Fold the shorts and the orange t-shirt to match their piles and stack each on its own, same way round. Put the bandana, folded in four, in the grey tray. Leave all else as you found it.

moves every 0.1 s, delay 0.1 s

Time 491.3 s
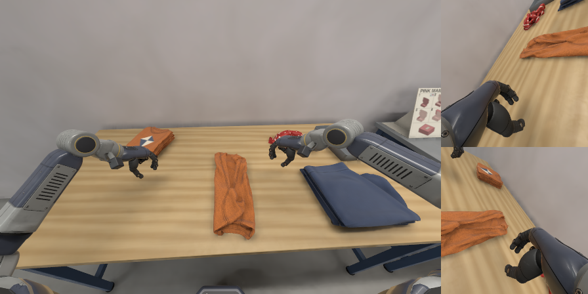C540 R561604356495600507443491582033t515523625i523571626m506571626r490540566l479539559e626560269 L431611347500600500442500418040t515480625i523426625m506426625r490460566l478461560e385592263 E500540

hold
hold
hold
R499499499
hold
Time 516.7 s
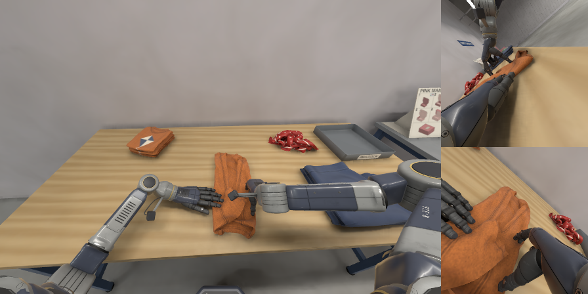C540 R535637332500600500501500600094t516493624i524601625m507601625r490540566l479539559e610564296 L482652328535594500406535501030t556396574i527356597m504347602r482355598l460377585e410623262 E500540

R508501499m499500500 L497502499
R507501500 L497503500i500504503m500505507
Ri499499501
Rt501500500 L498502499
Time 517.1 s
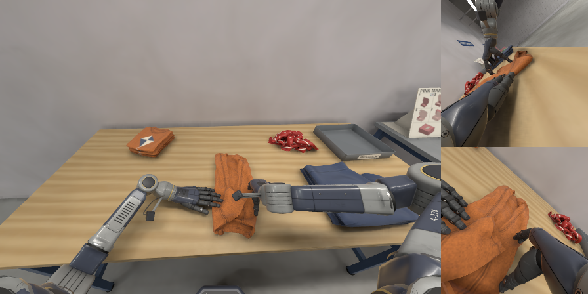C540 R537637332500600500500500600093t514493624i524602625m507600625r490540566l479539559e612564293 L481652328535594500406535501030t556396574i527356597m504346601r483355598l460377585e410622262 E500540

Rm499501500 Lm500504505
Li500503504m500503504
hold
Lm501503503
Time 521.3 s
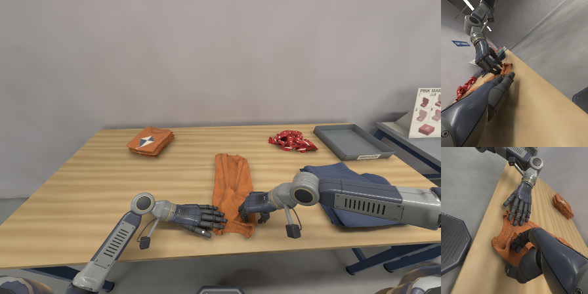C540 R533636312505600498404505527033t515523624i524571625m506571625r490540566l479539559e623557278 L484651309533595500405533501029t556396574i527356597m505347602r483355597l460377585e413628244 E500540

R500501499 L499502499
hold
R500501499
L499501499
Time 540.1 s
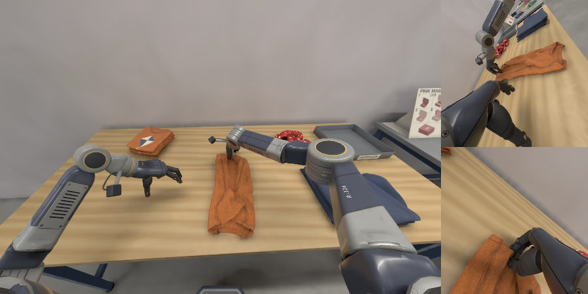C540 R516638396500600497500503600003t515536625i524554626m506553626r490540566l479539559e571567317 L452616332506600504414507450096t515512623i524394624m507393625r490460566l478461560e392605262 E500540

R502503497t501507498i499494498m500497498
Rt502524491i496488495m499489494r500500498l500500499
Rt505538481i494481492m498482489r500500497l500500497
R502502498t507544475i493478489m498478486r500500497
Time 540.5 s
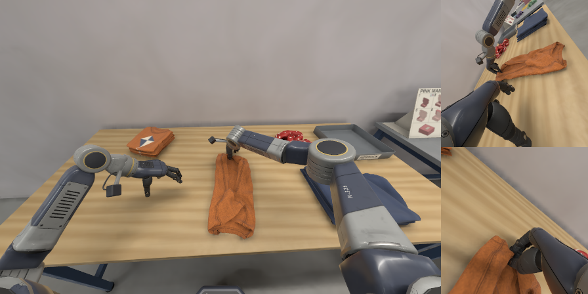C540 R516638395500600497500503600000t514538625i524551626m506551626r490540565l479539558e572566316 L452616332506600504414507450096t515512623i524394624m507393625r490460566l478461560e392605262 E500540

Rr500500497l501501498
Rr500500497l501501498
Rr500500497l501501498
Rr500500497l500500498
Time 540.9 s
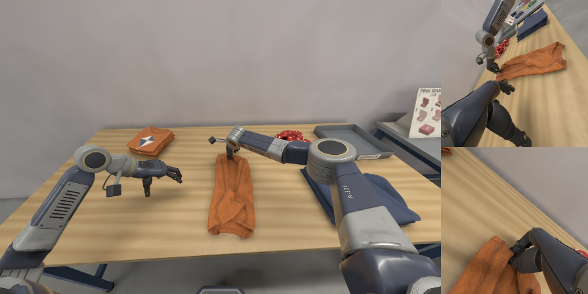C540 R516638395500600497500503600000t515540625i524550626m506549625r490540561l479540555e572566316 L451616332506600504414507450096t515512623i524394624m507393625r490460566l478461560e392604261 E500540

Rr500501497l500500498
Rl500500498
Rr500501498l500501498
R501500499
R501495498502500500500r499501499l500501499
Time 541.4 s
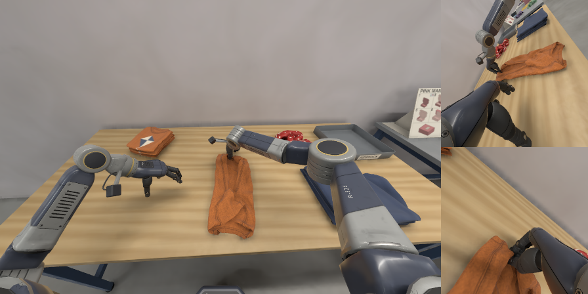C540 R516638395500600497500503600000t515540625i524550626m506549625r490541557l479541552e572566316 L451616332506600504414507450096t515512623i524394624m507393625r490460566l478461560e392605261 E500540

R501489496505500500500
R502482494507501500500r500502499
R501477493508501499500
R501477492508500499500m498480487
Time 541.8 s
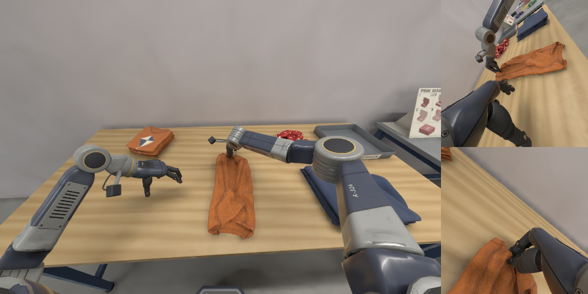C540 R516633394500600503501497600000t515540625i524550626m506549625r490542556l478542551e575563315 L452616332506600504414507450096t515512623i524394624m507393625r490460566l478461560e392604261 E500540

R500478491508499500500e509484497
R501479490508499500500
R501479489507499500500
R500479488507499500500
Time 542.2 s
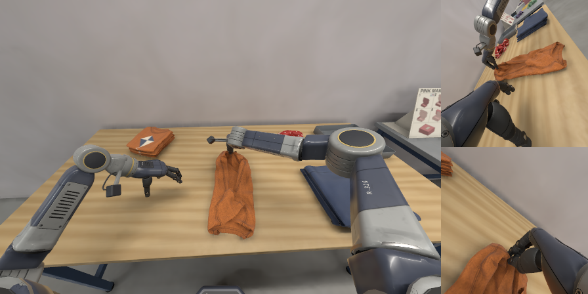C540 R516624391501599516500484599000t515540625i524550626m506549625r490543556l478542551e580556314 L451616332506600504414507450096t515512623i524394624m507393625r490460566l478461560e392604261 E500540

R501480486507499500500
R500481484506499501500e508487495
R501481484506499500500e507487495
R500482483507499500500
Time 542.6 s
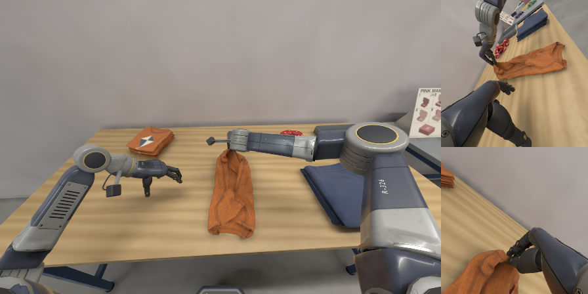C540 R516615386500597526499474597000t515540625i524550626m506549625r490543556l478542551e585551311 L451616332506600504414507450096t515512623i524394624m507393625r490460566l478461560e392604261 E500540

R500484483507499500500
R501485482507499500500
R501486482508499500500
R500487480509499501500e505496496
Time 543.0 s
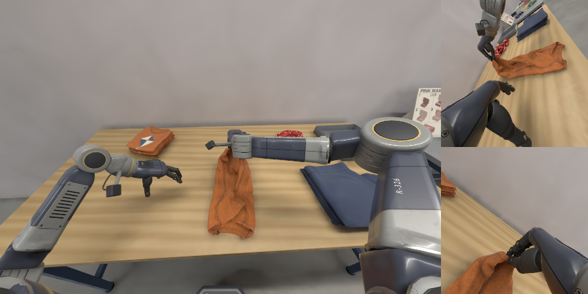C540 R516608379500593536497464593000t515540625i524550626m506549625r490543556l478542551e589548309 L451616332506600504414507450096t515512623i524394624m507393625r490460566l478461560e392604261 E500540

R500488479508499501500e505495496
R500488478508499500500e503496497
R500490480508500500500
R500493484506500500500
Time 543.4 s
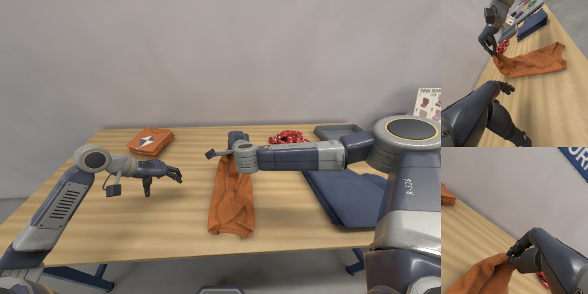C540 R516602371498588548496452588000t515540625i524550626m506549625r490543556l478542551e592546307 L451616332506600504414507450096t515512623i524394624m507393625r490460566l478461560e392605261 E500540

R500496489503500500500
hold
R500499498
hold
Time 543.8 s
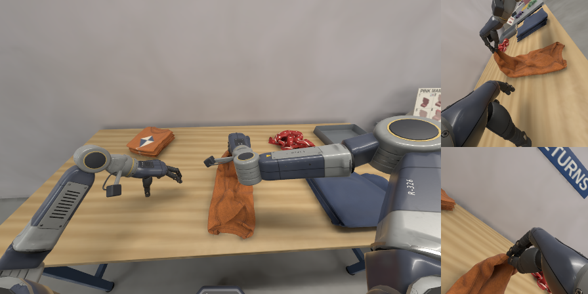C540 R516600366498585553496447585000t515540625i524550626m506549625r490543556l478542551e592546307 L451616332506600504414507450096t515512623i524394624m507393625r490460566l478461560e392605261 E500540

hold
hold
hold
hold
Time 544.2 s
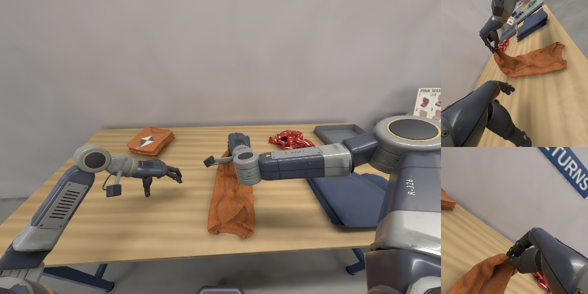C540 R516600366498585553496447585000t515540625i524550626m506549625r490543556l478542551e592546307 L451616332506600504414507450096t515512623i524394624m507393625r490460566l478461560e392605261 E500540

hold
hold
hold
hold
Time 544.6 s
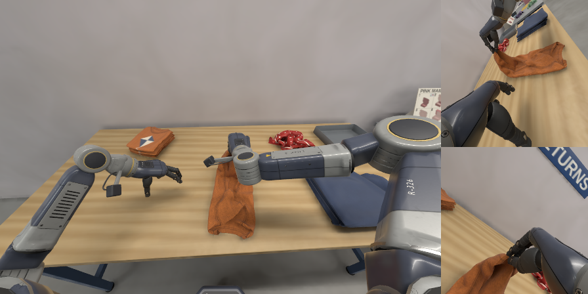C540 R516600366498585553496447585000t515540625i524550626m506548625r490543556l478542551e592546307 L451616332506600504414507450096t515512623i524394624m507393625r490460566l478461560e392605261 E500540

hold
hold
hold
hold
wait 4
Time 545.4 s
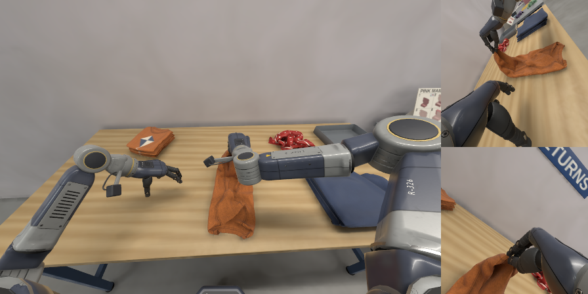C540 R516600366498585553496447585000t515540625i524550626m506548625r490543556l478542551e592546307 L451616332506600504414507450096t515512623i524394624m507393625r490460566l478461560e392605261 E500540

hold
hold
hold
hold
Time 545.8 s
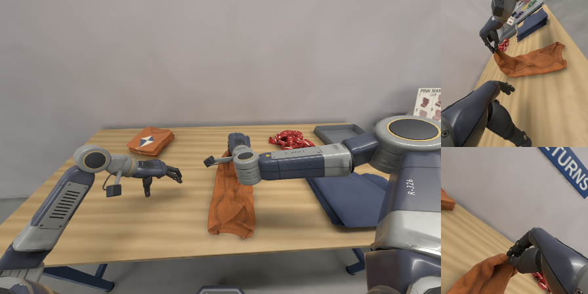C540 R516600366498585553496447585000t515540625i524550626m506548625r490543556l478542551e592546307 L451616332506600504414507450096t515512623i524394624m507393625r490460566l478461560e392605261 E500540

hold
hold
hold
hold
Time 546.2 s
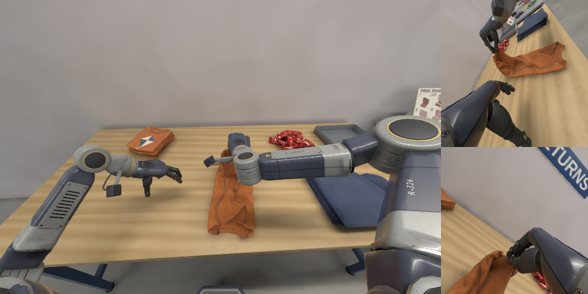C540 R516600366498585553496447585000t515540625i524550626m506548625r490543556l478542551e592546307 L451616332506600504414507450096t515512623i524394624m507393625r490460566l478461560e392605261 E500540

hold
hold
hold
hold
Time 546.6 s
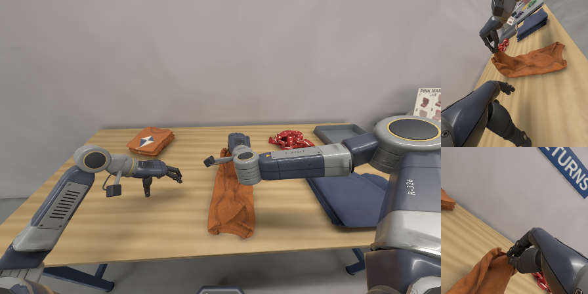C540 R516600366498585553496447585000t515540625i524550626m506548625r490543556l478542551e592546307 L451616332506600504414507450096t515512623i524394624m507393625r490460566l478461560e392605261 E500540

hold
hold
hold
hold
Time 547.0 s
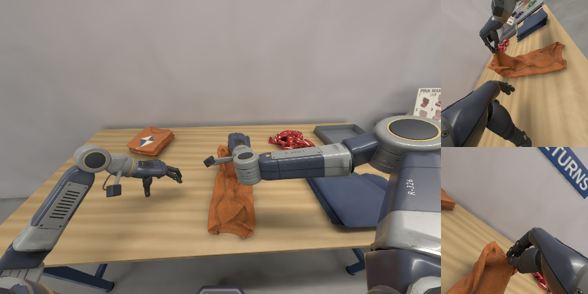C540 R516600366498585553496447585000t515540625i524550626m506548625r490543556l478542551e592546307 L451616332506600504414507450096t515512623i524394624m507393625r490460566l478461560e392605261 E500540

hold
hold
hold
hold
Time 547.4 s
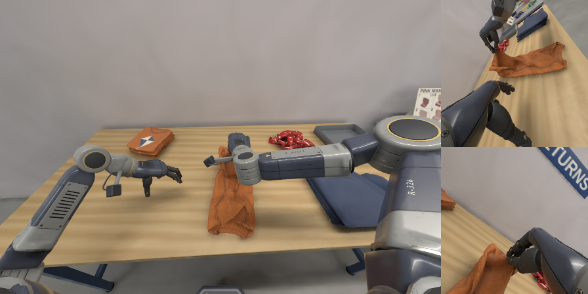C540 R516600366498585553496447585000t515540625i524550626m506548625r490543556l478542551e592546307 L451616332506600504414507450096t515512623i524394624m507393625r490460566l478461560e392605261 E500540

hold
hold
hold
hold
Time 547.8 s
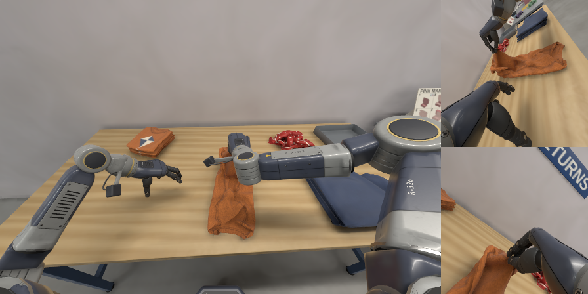C540 R516600366498585553496447585000t515540625i524550626m506548625r490543556l478542551e592546307 L451616332506600504414507450096t515512623i524394624m507393625r490460566l478461560e392605261 E500540

hold
hold
hold
hold
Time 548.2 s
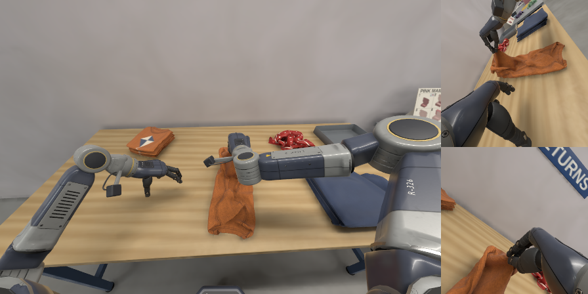C540 R516600366498585553496447585000t515540625i524550626m506548625r490543556l478542551e592546307 L451616332506600504414507450096t515512623i524394624m507393625r490460566l478461560e392605261 E500540

hold
hold
hold
hold
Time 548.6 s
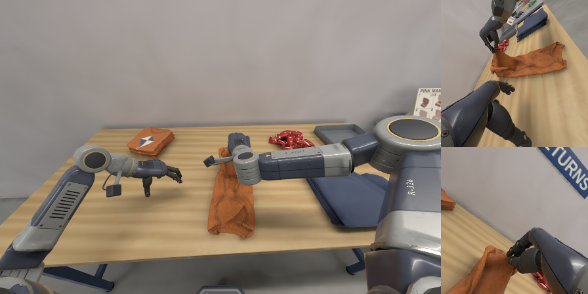C540 R516600366498585553496447585000t515540625i524550626m506548625r490543556l478542551e592546307 L451616332506600504414507450096t515512623i524394624m507393625r490460566l478461560e392605261 E500540

hold
hold
hold
hold
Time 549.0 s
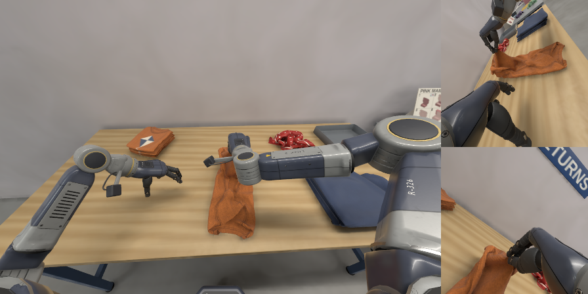C540 R516600366498585553496447585000t515540625i524550626m506548625r490543556l478542551e592546307 L451616332506600504414507450096t515512623i524394624m507393625r490460566l478461560e392605261 E500540

hold
hold
hold
hold
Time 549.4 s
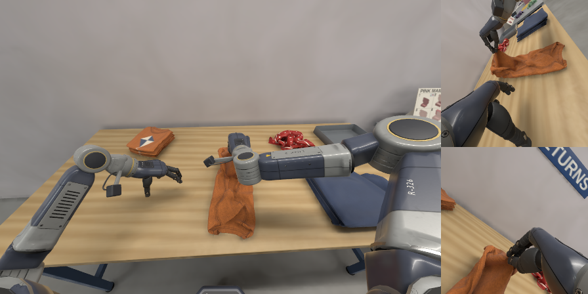C540 R516600366498585553496447585000t515540625i524550626m506548625r490543556l478542551e592546307 L451616332506600504414507450096t515512623i524394624m507393625r490460566l478461560e392605261 E500540

hold
hold
hold
hold
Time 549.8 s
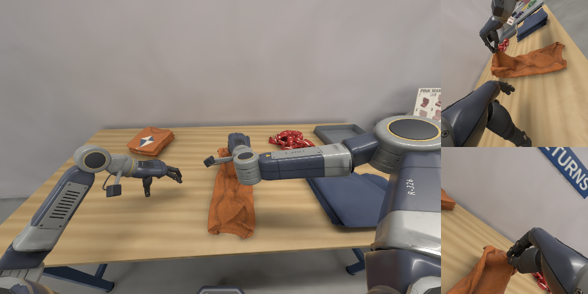C540 R516600366498585553496447585000t515540625i524550626m506548625r490543556l478542551e592546307 L451616332506600504414507450096t515512623i524394624m507393625r490460566l478461560e392605261 E500540

hold
hold
hold
hold
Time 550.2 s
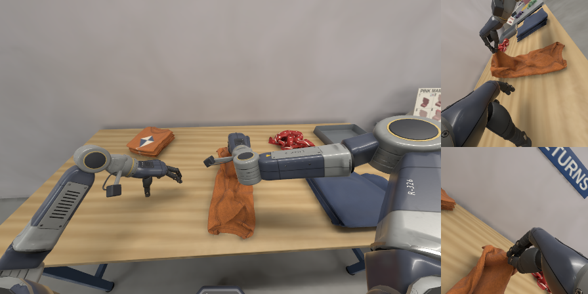C540 R516600366498585553496447585000t515540625i524550626m506548625r490543556l478542551e592546307 L451616332506600504414507450096t515512623i524394624m507393625r490460566l478461560e392605261 E500540

hold
hold
hold
B495500500
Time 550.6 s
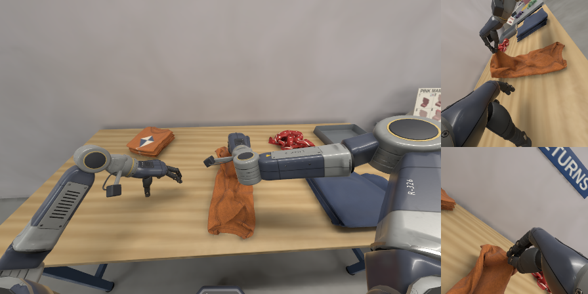C540 R516600366498585553496447585000t515540625i524550626m506548625r490543556l478542551e592546307 L451616332506600504414507450096t515512623i524394624m507393625r490460566l478461560e392605261 E500540

B483500500
B467500500
B454501500
R501496493 B447501500
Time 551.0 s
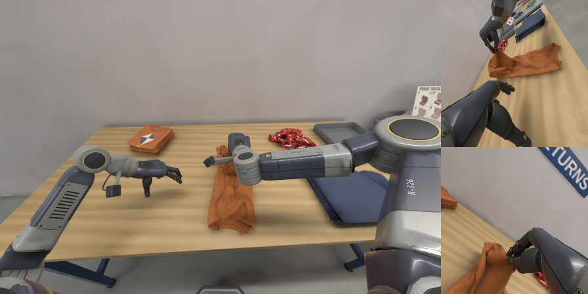C541 R516601365498585552496448585000t515540625i524550626m506548625r490543556l478542551e592545304 L451616331506600503414507450096t515512623i524394624m507393625r490460566l478461560e392604258 E500540

R501498497501500500500 B448501500
B455500501
B468500501
B484500500
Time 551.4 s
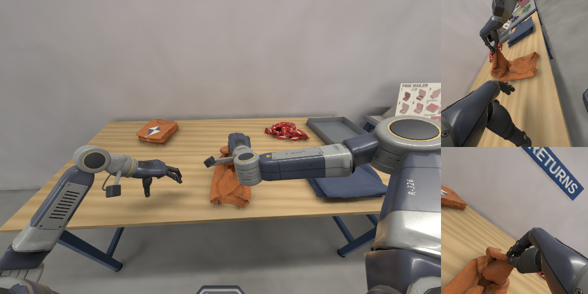C540 R516599367498585553496447584000t515540625i524550626m506548625r490543556l478542551e592546309 L452615333506600505414508450096t515512623i524394624m507393625r490460566l478461560e392605263 E500540

hold
hold
hold
hold
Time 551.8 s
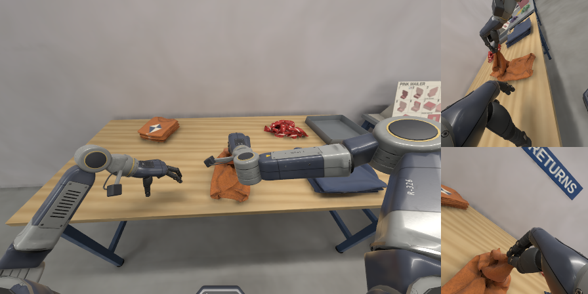C540 R516600367498585553496447585000t515540625i524550626m506548625r490543556l478542551e592546307 L451616332506600504414507450096t515512623i524394624m507393625r490460566l478461560e392604261 E500540

hold
hold
hold
hold
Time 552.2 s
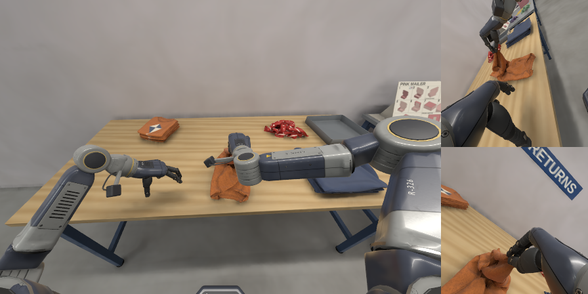C540 R516600366498585553496447585000t515540625i524550626m506548625r490543556l478542551e592546307 L451615332506600504414507450096t515512623i524394624m507393625r490460566l478461560e392605262 E500540

hold
hold
hold
hold
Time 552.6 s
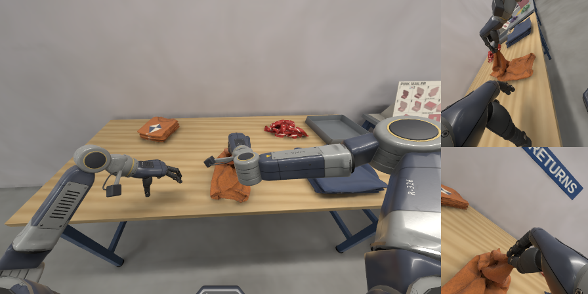C540 R516600366498585553496447585000t515540625i524550626m506548625r490543556l478542551e592546307 L451616332506600504414507450096t515512623i524394624m507393625r490460566l478461560e392604261 E500540

hold
hold
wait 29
B504500500
B513500499
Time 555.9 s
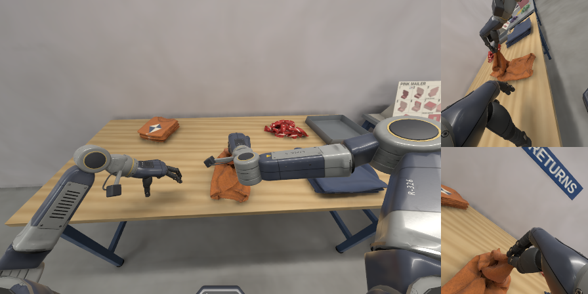C540 R516600366498585553496447585000t515540625i524550626m506548625r490543556l478542551e592546307 L451616332506600504414507450096t515512623i524394624m507393625r490460566l478461560e392605261 E500540

B525501499
B537501499
B545501498
B548501498
